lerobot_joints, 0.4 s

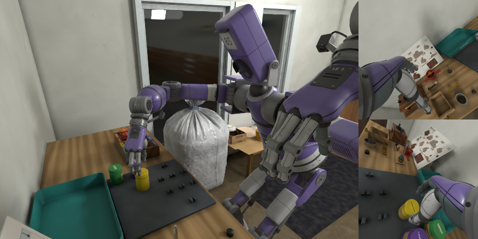R joints 128 32 -91 84 98 -55 -8, 605 -24 110, 0 0 -100, 52 86 0, 65, tips 15 7 125, 24 86 125, 6 86 125, -10 40 66. L joints 125 73 -30 93 80 -115 13, 436 442 359, 0 0 -100, -100 0 0, 96, tips 15 12 123, 21 -106 124, 4 -106 125, -13 -107 122. Torso joints 311. Base. Camera 700 628 528, -34 -87 -36, -93 37 -3
{"right_j1.pos": 127.7, "right_j2.pos": 31.6, "right_j3.pos": -90.6, "right_j4.pos": 84.1, "right_j5.pos": 97.8, "right_j6.pos": -55.1, "right_j7.pos": -7.8, "right_grip.pos": 67, "right_thumb_x.pos": 14.9, "right_thumb_y.pos": 6.8, "right_thumb_z.pos": 124.6, "right_index_x.pos": 24.2, "right_index_y.pos": 86.3, "right_index_z.pos": 125.4, "right_middle_x.pos": 6.1, "right_middle_y.pos": 86.4, "right_middle_z.pos": 125.5, "right_ring_x.pos": -9.8, "right_ring_y.pos": 40.0, "right_ring_z.pos": 65.8, "left_j1.pos": 124.7, "left_j2.pos": 73.0, "left_j3.pos": -30.4, "left_j4.pos": 93.1, "left_j5.pos": 80.4, "left_j6.pos": -114.7, "left_j7.pos": 12.8, "left_grip.pos": 100, "left_thumb_x.pos": 15.0, "left_thumb_y.pos": 12.0, "left_thumb_z.pos": 123.1, "left_index_x.pos": 21.1, "left_index_y.pos": -105.7, "left_index_z.pos": 124.2, "left_middle_x.pos": 4.0, "left_middle_y.pos": -106.2, "left_middle_z.pos": 125.3, "left_ring_x.pos": -12.5, "left_ring_y.pos": -106.9, "left_ring_z.pos": 121.5, "t1.pos": 311.0, "forward.pos": 0.0, "left.pos": 0.0, "turn_left.pos": 0.0}

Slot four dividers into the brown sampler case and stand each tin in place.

{"right_j1.pos": 127.1, "right_j2.pos": 31.6, "right_j3.pos": -90.7, "right_j4.pos": 84.1, "right_j5.pos": 97.4, "right_j6.pos": -54.7, "right_j7.pos": -8.1, "right_grip.pos": 67, "right_thumb_x.pos": 15.0, "right_thumb_y.pos": 7.1, "right_thumb_z.pos": 124.6, "right_index_x.pos": 24.1, "right_index_y.pos": 86.4, "right_index_z.pos": 125.4, "right_middle_x.pos": 6.1, "right_middle_y.pos": 86.5, "right_middle_z.pos": 125.5, "right_ring_x.pos": -9.8, "right_ring_y.pos": 40.0, "right_ring_z.pos": 65.1, "left_j1.pos": 124.7, "left_j2.pos": 73.0, "left_j3.pos": -30.4, "left_j4.pos": 93.1, "left_j5.pos": 80.4, "left_j6.pos": -114.7, "left_j7.pos": 12.8, "left_grip.pos": 100, "left_thumb_x.pos": 15.0, "left_thumb_y.pos": 12.0, "left_thumb_z.pos": 123.1, "left_index_x.pos": 21.1, "left_index_y.pos": -105.7, "left_index_z.pos": 124.2, "left_middle_x.pos": 4.0, "left_middle_y.pos": -106.2, "left_middle_z.pos": 125.3, "left_ring_x.pos": -12.5, "left_ring_y.pos": -106.9, "left_ring_z.pos": 121.5, "t1.pos": 311.0, "forward.pos": -0.1, "left.pos": -0.1, "turn_left.pos": 0.0}
